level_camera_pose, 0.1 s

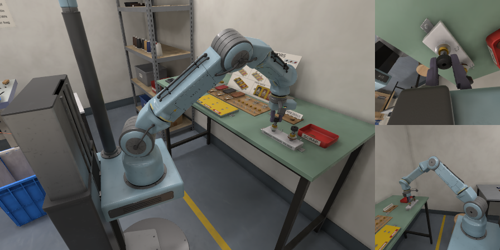R 369 453 780, 0 100 0, 100 0 3, 24. Base. Camera 1386, -2 52 86, 100 3 0
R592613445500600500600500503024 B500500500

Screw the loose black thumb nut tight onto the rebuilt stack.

R593613447500600499590500456014
